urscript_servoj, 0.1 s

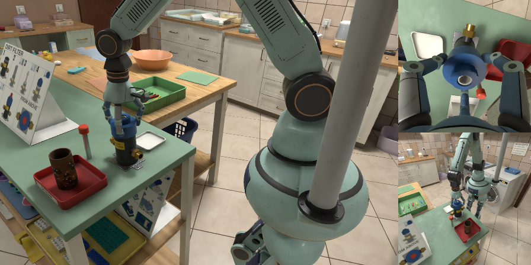R joints -8 29 102 -1 44 -45, 491 73 979, 0 0 -100, 59 81 0, 71, tips 0 -44 146, 38 21 146, -37 22 146. Torso joints 312. Base. Camera 52 662 1391, 26 -81 -52, -94 -34 5
servoj([-0.1476, 0.4989, 1.7842, -0.0202, 0.7699, -0.7771])
rq_move(128)
set_thumb([0.000, -0.044, 0.146])
set_index([0.038, 0.021, 0.146])
set_middle([-0.037, 0.022, 0.146])
set_torso([0.312])
set_base([0.000, 0.000, 0.0000])

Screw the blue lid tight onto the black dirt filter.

servoj([-0.1461, 0.5013, 1.7802, -0.0092, 0.7710, -0.2806])
rq_move(155)
set_thumb([0.000, -0.012, 0.136])
set_index([0.001, 0.000, 0.129])
set_middle([0.000, 0.000, 0.129])
set_base([0.000, 0.000, -0.0002])
